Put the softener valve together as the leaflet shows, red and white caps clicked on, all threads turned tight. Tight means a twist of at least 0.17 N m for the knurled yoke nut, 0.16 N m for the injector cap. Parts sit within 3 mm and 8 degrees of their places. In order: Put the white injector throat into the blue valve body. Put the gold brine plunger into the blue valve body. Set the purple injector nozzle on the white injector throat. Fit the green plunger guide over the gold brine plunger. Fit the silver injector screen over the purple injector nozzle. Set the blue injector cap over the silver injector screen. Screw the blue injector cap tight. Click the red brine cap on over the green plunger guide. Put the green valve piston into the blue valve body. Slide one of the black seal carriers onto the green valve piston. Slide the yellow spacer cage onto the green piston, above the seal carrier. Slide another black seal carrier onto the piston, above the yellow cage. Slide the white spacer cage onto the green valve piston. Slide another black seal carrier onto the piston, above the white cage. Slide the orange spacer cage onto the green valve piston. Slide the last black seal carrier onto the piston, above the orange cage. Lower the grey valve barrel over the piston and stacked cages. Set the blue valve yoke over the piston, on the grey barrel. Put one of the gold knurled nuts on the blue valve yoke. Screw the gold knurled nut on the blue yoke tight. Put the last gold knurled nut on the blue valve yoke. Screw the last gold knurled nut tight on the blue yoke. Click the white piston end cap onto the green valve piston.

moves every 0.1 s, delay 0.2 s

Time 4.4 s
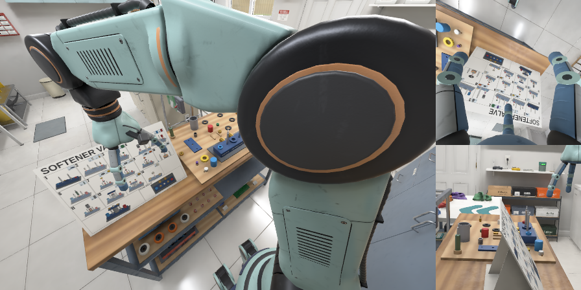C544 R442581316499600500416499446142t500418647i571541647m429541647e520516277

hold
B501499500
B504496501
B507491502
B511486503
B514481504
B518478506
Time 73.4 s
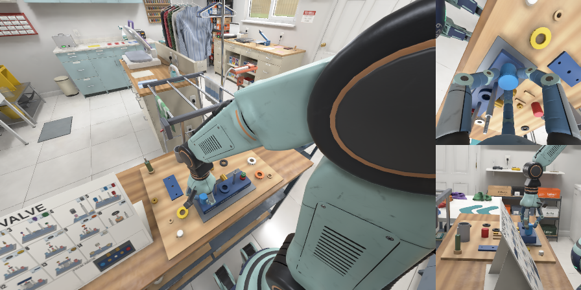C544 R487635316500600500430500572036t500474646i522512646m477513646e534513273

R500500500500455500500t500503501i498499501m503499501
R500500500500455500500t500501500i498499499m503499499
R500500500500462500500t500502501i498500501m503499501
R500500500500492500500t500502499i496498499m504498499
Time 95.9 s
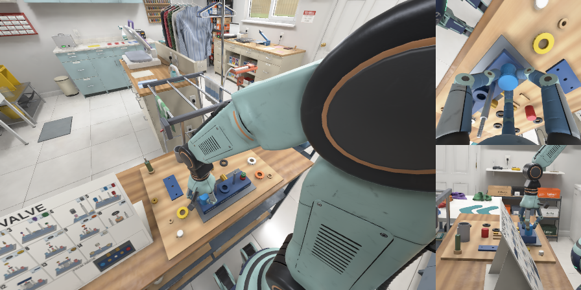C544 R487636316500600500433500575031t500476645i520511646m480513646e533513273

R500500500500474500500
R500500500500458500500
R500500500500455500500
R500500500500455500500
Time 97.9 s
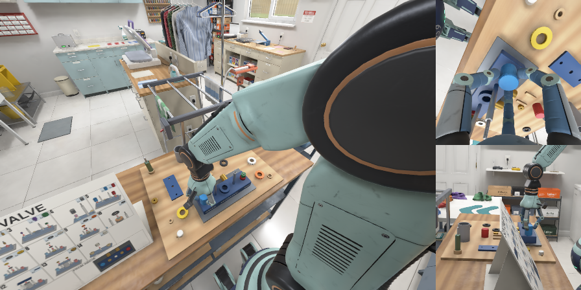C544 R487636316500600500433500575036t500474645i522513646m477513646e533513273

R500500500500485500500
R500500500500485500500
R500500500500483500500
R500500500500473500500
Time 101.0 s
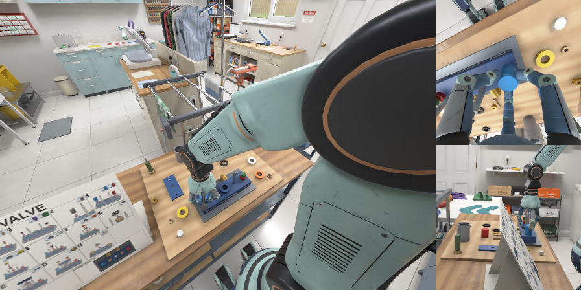C544 R487637316500600500407500536028t500478645i518510645m480512646e533513274

R500500501500509500500
R500500500500498500500i470492483m523477483
hold
Ri470493483m522477483
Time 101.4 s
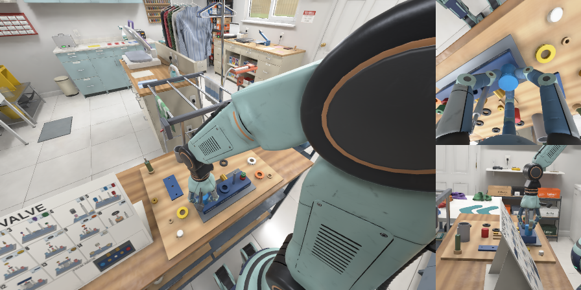C544 R487637316500600500411500546028t500478645i520508645m482514645e533513274

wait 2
Rt500515493i478494489m518484489
Rt500504499i493498498m505495498
Rt500499500i501501500m499500500
Rt500497500i502502500m497501500
Rt500496500i503502500m496501500
Ri502502500
Ri503502500
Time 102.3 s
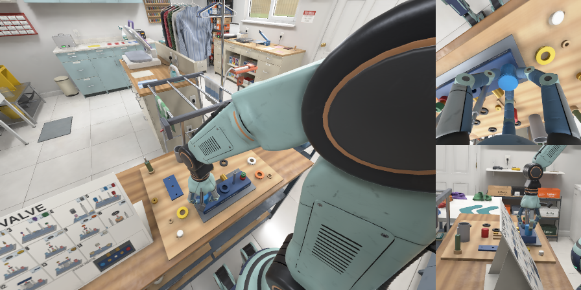C544 R487636316500600500409500542034t500475646i522510646m479515646e533513273

Rt500498500i502503500m498500500
Ri502503500
Rt500498500
Ri501501501m499500501
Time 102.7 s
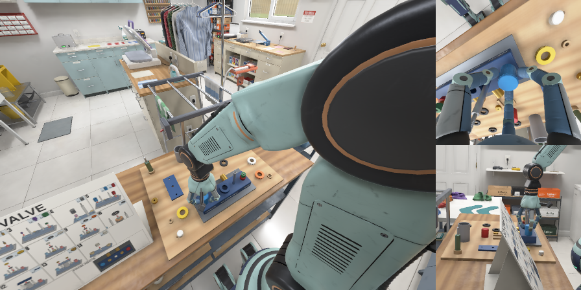C544 R487637316500600500410500543040t500472646i525513646m476515646e533513273

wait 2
R500489500
R500477500
R500465500
R500458502t500499501i500501500m499500500
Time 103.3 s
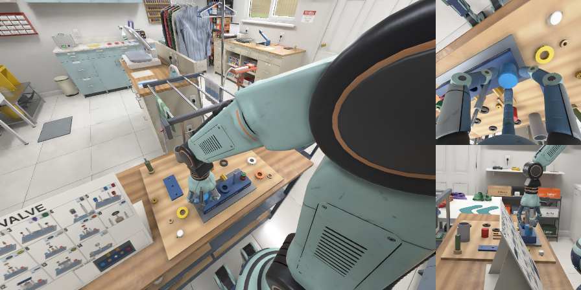C544 R487633316500600500410500543043t500470646i526515647m474515647e534513272

R498460511500498500500
R496469522500496500500
R494491534500492499500
R492512542500489499500
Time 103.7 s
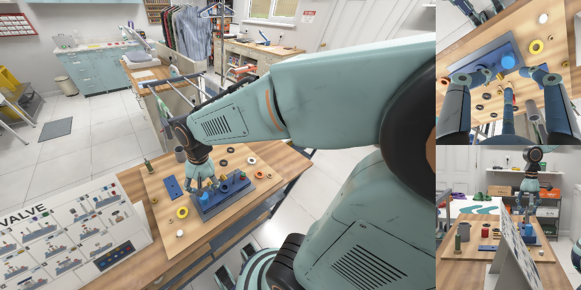C544 R486617319499600500409499541045t500469647i526515647m474515647e541511266

R492523545500488500500
R492525546500488500500
R492525546501488500500
R492526546501489500500
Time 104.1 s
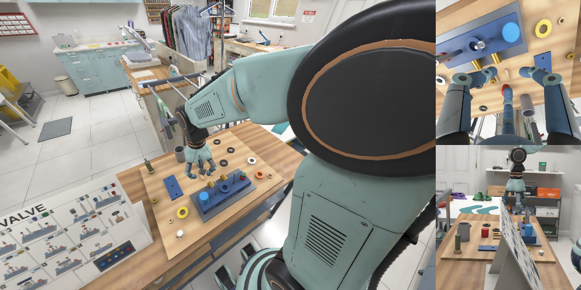C544 R484621337500600499403500526045t500469647i526515647m474515647e532514276

R492526546501489500500
R492525546501489501500
R493523542501490501500
R494521536501491500500
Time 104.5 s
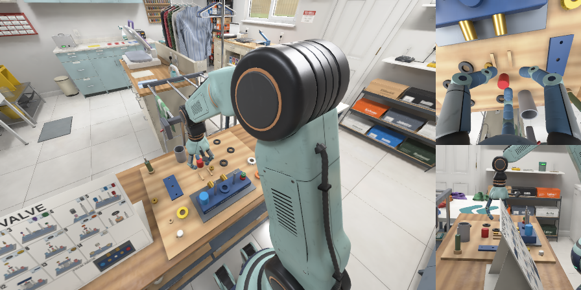C544 R480632357500600499400500509045t500469647i526515647m474515647e521522293

R496517524501494500500
R498513513501496500500
R499507505
hold
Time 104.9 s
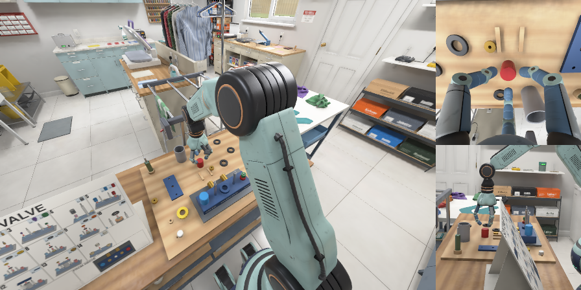C544 R478640370500600499400500498045t500469647i526515647m474515647e516531306

hold
hold
R500508500
R500515500
R499516500
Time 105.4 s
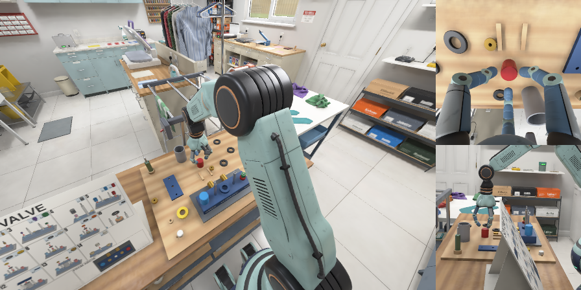C544 R478641371500600500400500496045t500469647i526515647m474515647e515532307

R499512499
R500507499
hold
hold
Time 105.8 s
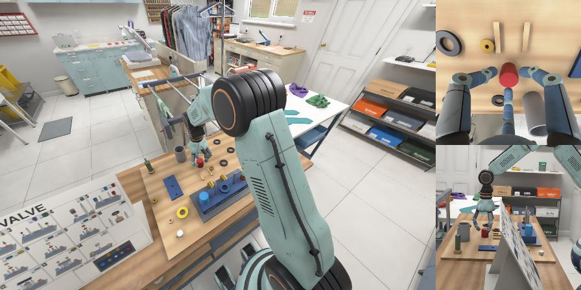C544 R478647371500600500400500496045t500469647i526515647m474515647e514534309

Rt500506500i495497500m505497500
hold
Rt500506500i495497500m505497500
Rt500506500i495497500m505497500
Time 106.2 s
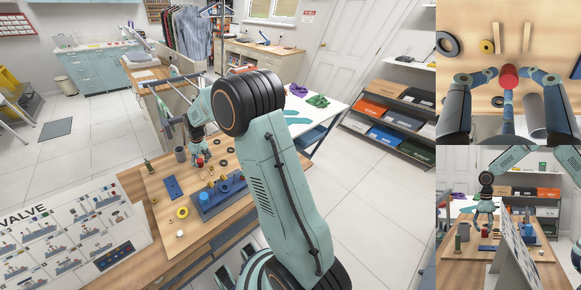C544 R478648371500600500400500496039t500473647i524514647m476514647e514534310

Rt500506500i495497500m505497500
Rt500504499i495497498m505497498
Rt500509495i487492493m513492493
Rt500515492i480488488m520488488
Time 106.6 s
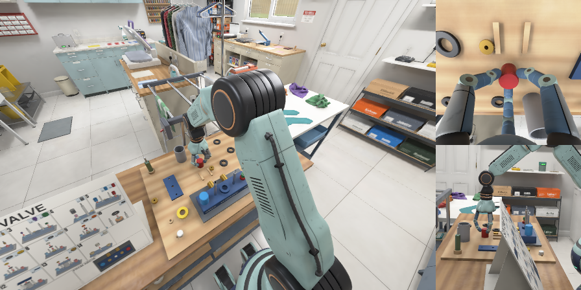C544 R478648371500600500400500496031t500477648i521512648m479512648e514534310

Rt500517492i479488488m521488488
Ri480489489
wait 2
R506491497
R513481493
R525475487
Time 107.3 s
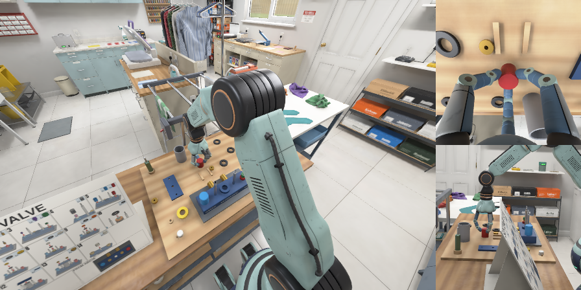C544 R478648371500600500400500496029t500478647i519511646m480511646e514534310

R535473481
R540471478
R541471478500500500500
R542470478
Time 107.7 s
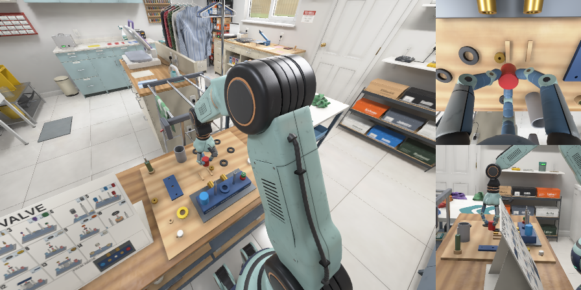C544 R488638365500600501400500497029t500478647i519511646m480511646e521526301

R542470477
R542469477
R543470477
R543473477500500499500
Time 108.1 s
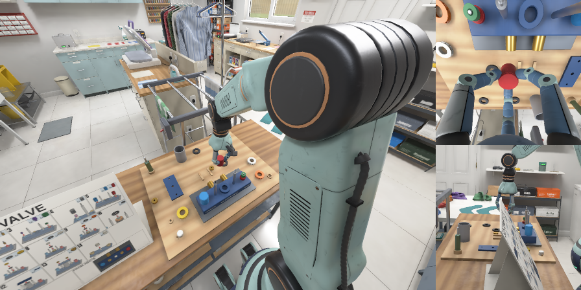C544 R506625355499600501400499497029t500478647i519511646m480511646e531516285

R542479477
R532502483
R520525490
R509531497
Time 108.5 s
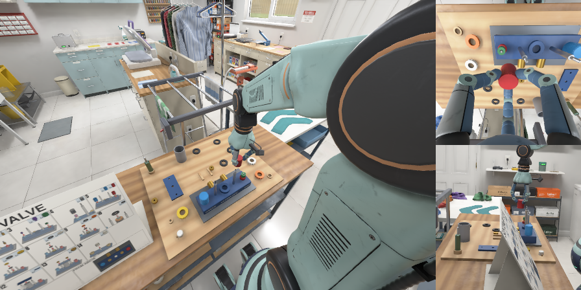C544 R524614345499600502400499497029t500478647i519511646m480511646e538511268

R502523500
R500512499500500500500
hold
R500500500
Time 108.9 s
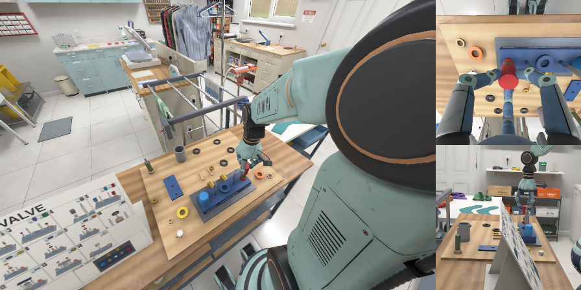C544 R529623343500600501400500497029t500478647i519511646m480511646e537512271

hold
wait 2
R500501501
R500503502
R501505502
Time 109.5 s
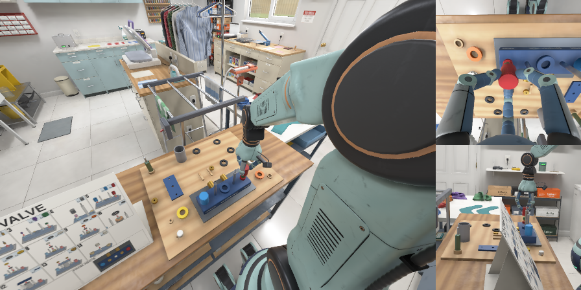C544 R529625343500600501400500496029t500478647i519511646m480511646e537512271

R501505501
R500505500
R500506499
R500506499
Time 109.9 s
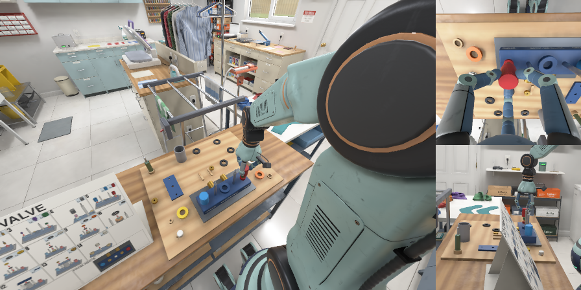C544 R530627343500600501400500496029t500478647i519511646m480511646e537512273

R500506500
R500506500
R500505500
R500505500
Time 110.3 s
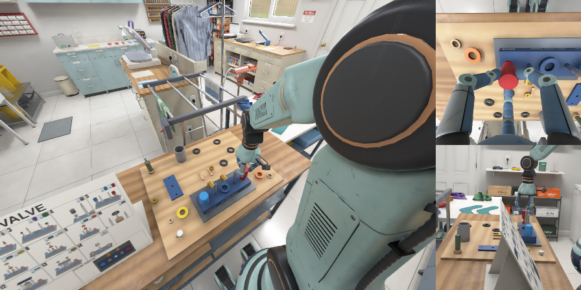C544 R530630343500600501400500497029t500478647i519511646m480511646e537513275

R500506500
R500506500
R500505500
R500505500
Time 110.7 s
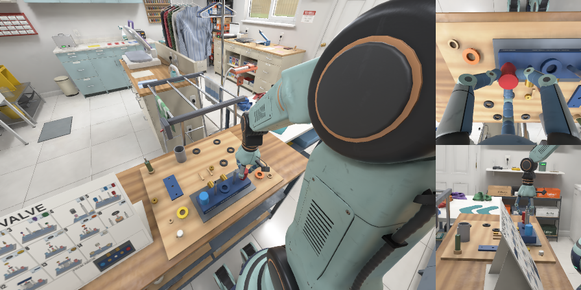C544 R530632343500600501400500497029t500478647i519511646m480511646e537513276

R500506500
R500506500
R500506500
R500505500
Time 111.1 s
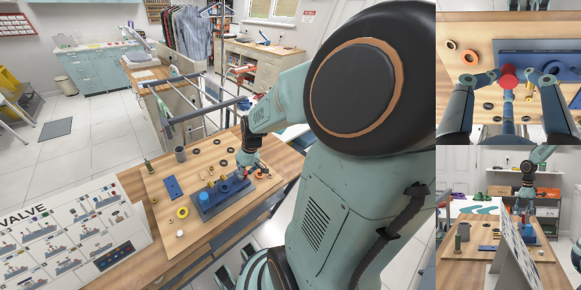C544 R530634343500600501400500497029t500478647i519511646m480511646e536513278

hold
R500500500
hold
hold
hold
